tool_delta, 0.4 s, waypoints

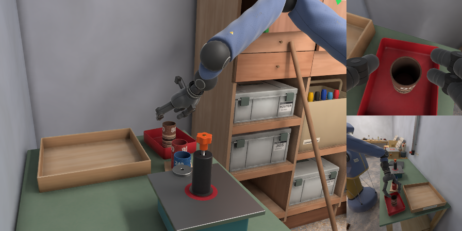R -7 399 1123, -44 68 58, 80 0 60, 67, tips 0 -46 173, 15 44 174, -15 44 174. Camera 1338, 1 34 94, 100 -2 0

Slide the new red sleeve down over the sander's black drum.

R473462429487502510501t500499501i500500500m500500500
